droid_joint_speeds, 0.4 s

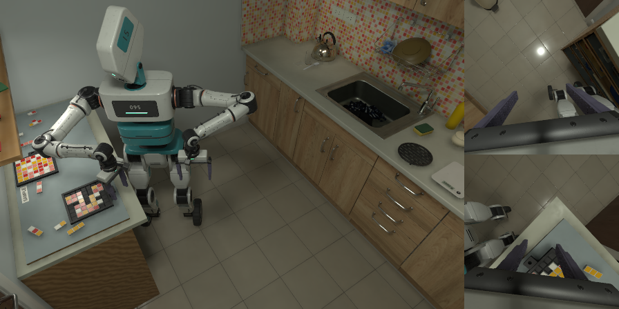R joints 78 27 -78 106 81 -99 11, 414 -81 98, 0 0 -100, 91 -41 0, 74. L joints 119 66 -123 131 95 -78 61, 340 270 106, 0 0 -100, 0 -100 0, 128. Torso joints 393. Base. Camera 1311 420 1256, -70 2 -72, 2 100 1

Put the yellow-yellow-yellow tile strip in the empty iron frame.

[-0.05, 0.34, 0.07, -0.56, -0.08, 0.13, -0.43, 0.31, 0.00, 0.00, 0.00, 0.00, 0.00, 0.00, 0.00, 0.00, 0.000, 0.000, 0.000, 0.000]
